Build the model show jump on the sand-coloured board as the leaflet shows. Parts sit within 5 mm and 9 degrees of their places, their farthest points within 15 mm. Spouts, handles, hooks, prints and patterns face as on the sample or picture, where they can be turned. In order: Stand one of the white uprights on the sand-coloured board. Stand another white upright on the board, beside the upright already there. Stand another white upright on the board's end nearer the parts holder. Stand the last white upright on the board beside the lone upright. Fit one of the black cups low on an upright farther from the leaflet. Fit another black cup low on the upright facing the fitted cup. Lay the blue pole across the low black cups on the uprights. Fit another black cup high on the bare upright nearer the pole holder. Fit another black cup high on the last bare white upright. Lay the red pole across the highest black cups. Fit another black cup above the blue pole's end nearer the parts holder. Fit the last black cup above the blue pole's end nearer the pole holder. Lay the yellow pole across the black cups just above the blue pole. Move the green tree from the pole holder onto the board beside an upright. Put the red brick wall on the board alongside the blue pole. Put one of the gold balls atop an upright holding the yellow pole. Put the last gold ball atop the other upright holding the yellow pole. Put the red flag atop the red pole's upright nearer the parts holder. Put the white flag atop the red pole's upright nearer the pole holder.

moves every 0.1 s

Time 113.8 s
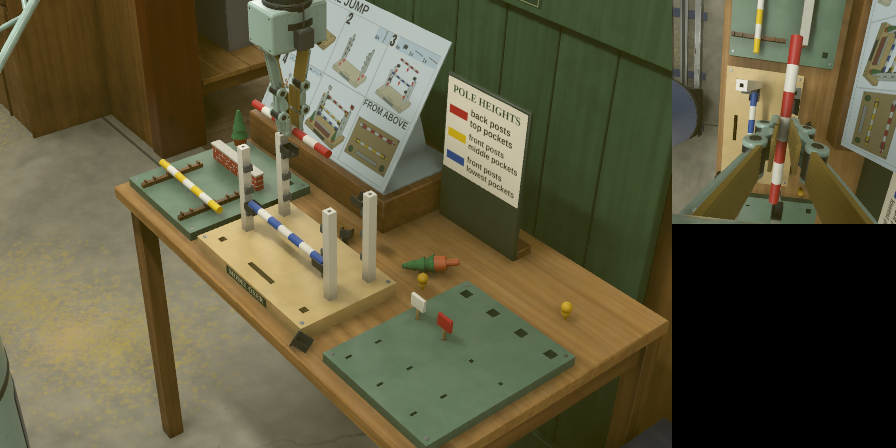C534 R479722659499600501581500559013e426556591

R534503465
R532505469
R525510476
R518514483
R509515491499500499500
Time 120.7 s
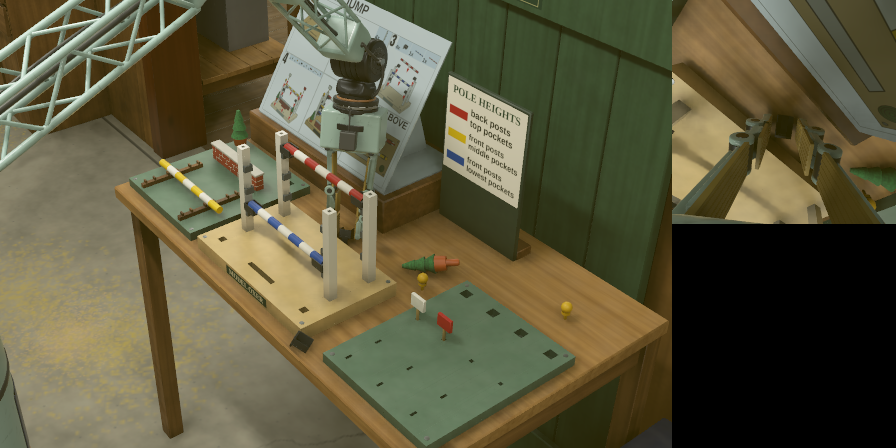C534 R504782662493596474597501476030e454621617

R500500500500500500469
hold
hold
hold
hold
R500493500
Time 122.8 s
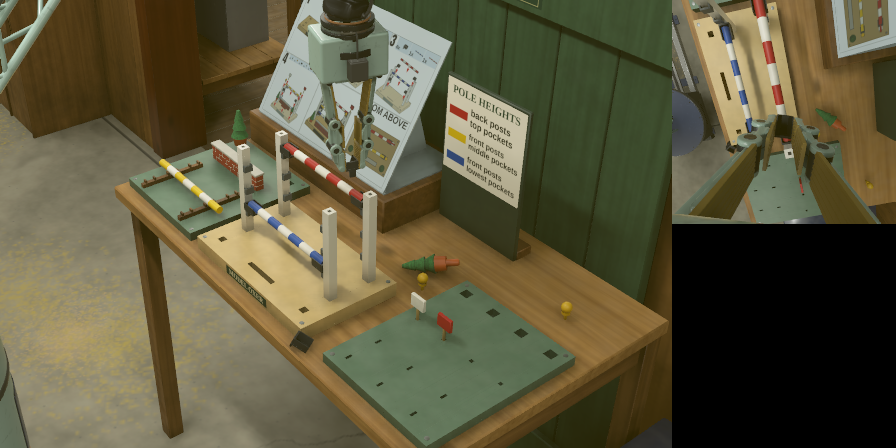C534 R503722627501600501595499532023e441554574

R477517468508481505500
R472527474507483505500
R468536482505486505500
R474538486504489504500
R486533484502493504500
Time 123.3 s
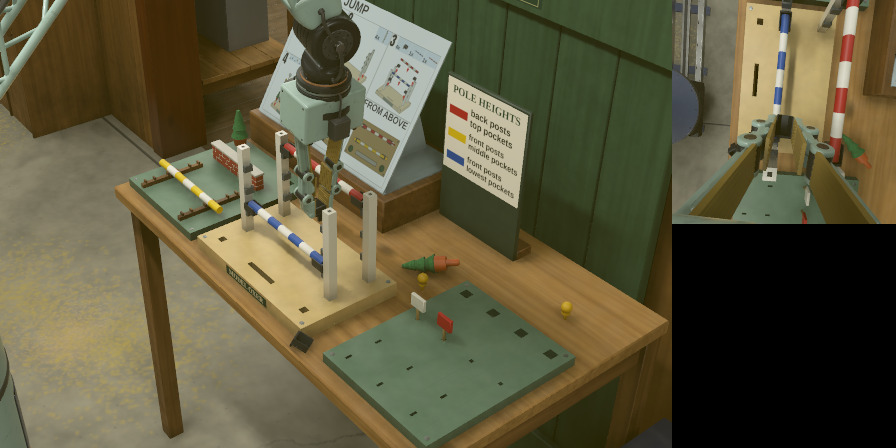C534 R489739616493599511583499556023e445553568

R497523483501496503500
R505514487
R505508491
hold
hold
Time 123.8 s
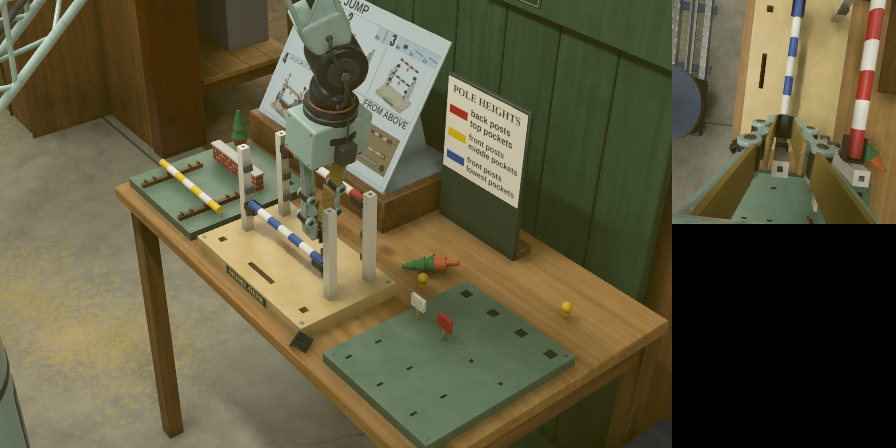C534 R490745610491599512581500558023e452558567

hold
R500500500
hold
R501500499
R502500498
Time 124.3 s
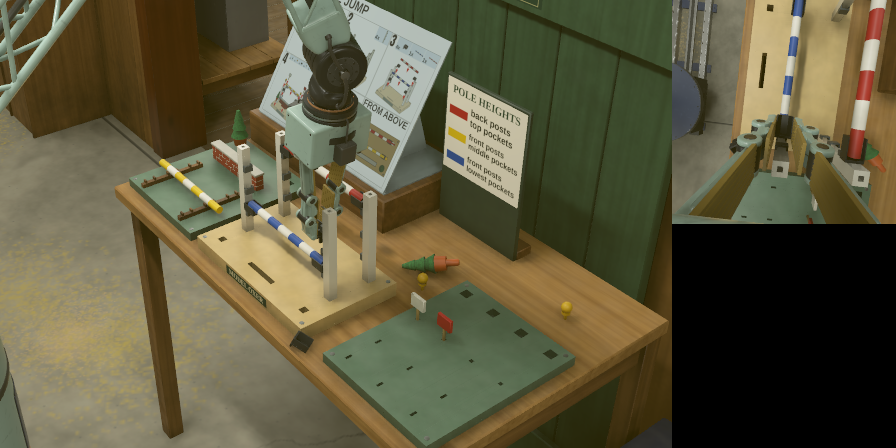C534 R490745610491599512581500558023e452558567

R502500497
R503501496500499500500
R503501495
R503500496
R502500496
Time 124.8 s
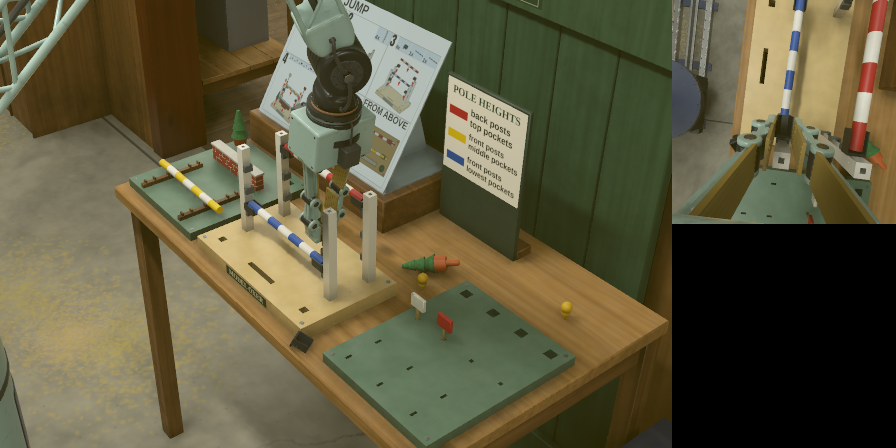C534 R492745608491599512581500559023e453558566

R502500497500500499500
R501501499
R500502500
R500504500
R500505500
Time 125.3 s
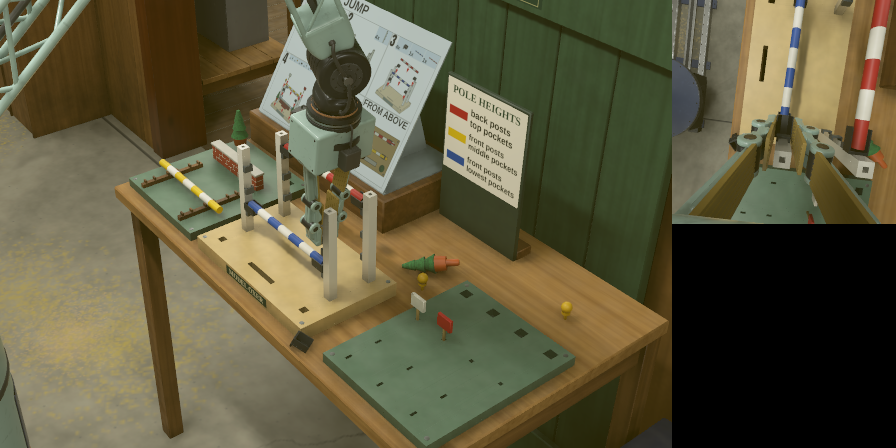C534 R492746608491599512581500559023e453558566

R500504500
R500503500
hold
hold
hold
R500504500
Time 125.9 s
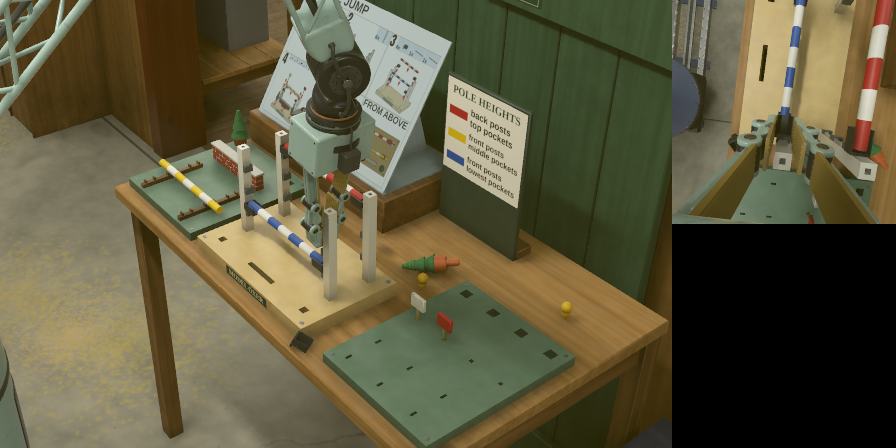C534 R492747608492599512581500559023e454559566

R500507500
R500509500
R500509500
hold
R500505500
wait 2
R500502500500500500511
